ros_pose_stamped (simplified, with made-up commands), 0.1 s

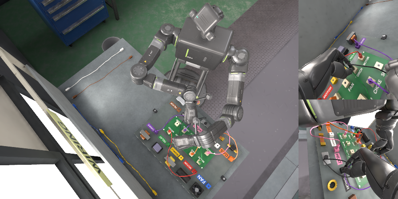R 461 116 76, -7 16 -98, 92 39 -1, 1, tips 15 35 125, 16 58 126, 6 43 74, -10 40 66, -22 39 59. L 610 63 84, -15 -9 -98, -56 83 0, 1, tips 15 -35 124, 16 -59 126, 6 -43 75, -10 -40 66, -21 -39 59. Base. Camera 795 -33 1169, -31 -14 -94, -38 93 -1
right_pose: {position: {x: 0.4610, y: 0.1163, z: 0.0760}, orientation: {x: -0.551, y: -0.830, z: -0.047, w: 0.075}}
right_gripper: {position: 0.0005}
right_thumb: {thumb_x: 0.0149, thumb_y: 0.0354, thumb_z: 0.1246}
right_index: {index_x: 0.0157, index_y: 0.0585, index_z: 0.1259}
right_middle: {middle_x: 0.0063, middle_y: 0.0435, middle_z: 0.0740}
right_ring: {ring_x: -0.0098, ring_y: 0.0400, ring_z: 0.0660}
right_little: {little_x: -0.0216, little_y: 0.0387, little_z: 0.0593}
left_pose: {position: {x: 0.6101, y: 0.0630, z: 0.0841}, orientation: {x: 0.291, y: -0.953, z: 0.023, w: 0.085}}
left_gripper: {position: 0.0015}
left_thumb: {thumb_x: 0.0151, thumb_y: -0.0347, thumb_z: 0.1241}
left_index: {index_x: 0.0156, index_y: -0.0590, index_z: 0.1256}
left_middle: {middle_x: 0.0061, middle_y: -0.0433, middle_z: 0.0748}
left_ring: {ring_x: -0.0097, ring_y: -0.0400, ring_z: 0.0656}
left_little: {little_x: -0.0213, little_y: -0.0390, little_z: 0.0594}
base: {forward: 0.0000, left: 0.0000, turn_left: 0.000}

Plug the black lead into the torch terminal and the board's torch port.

right_pose: {position: {x: 0.4609, y: 0.1163, z: 0.0757}, orientation: {x: -0.551, y: -0.830, z: -0.049, w: 0.075}}
right_gripper: {position: 0.0000}
right_thumb: {thumb_x: 0.0149, thumb_y: 0.0374, thumb_z: 0.1236}
right_index: {index_x: 0.0157, index_y: 0.0555, index_z: 0.1249}
right_middle: {middle_x: 0.0062, middle_y: 0.0437, middle_z: 0.0745}
right_ring: {ring_x: -0.0099, ring_y: 0.0402, ring_z: 0.0659}
right_little: {little_x: -0.0212, little_y: 0.0388, little_z: 0.0590}
left_pose: {position: {x: 0.6107, y: 0.0631, z: 0.0835}, orientation: {x: 0.291, y: -0.953, z: 0.023, w: 0.085}}
left_gripper: {position: 0.0000}
left_thumb: {thumb_x: 0.0151, thumb_y: -0.0387, thumb_z: 0.1241}
left_index: {index_x: 0.0157, index_y: -0.0580, index_z: 0.1256}
left_middle: {middle_x: 0.0056, middle_y: -0.0436, middle_z: 0.0748}
left_ring: {ring_x: -0.0097, ring_y: -0.0399, ring_z: 0.0655}
left_little: {little_x: -0.0207, little_y: -0.0388, little_z: 0.0591}
base: {forward: 0.0001, left: 0.0002, turn_left: 0.000}
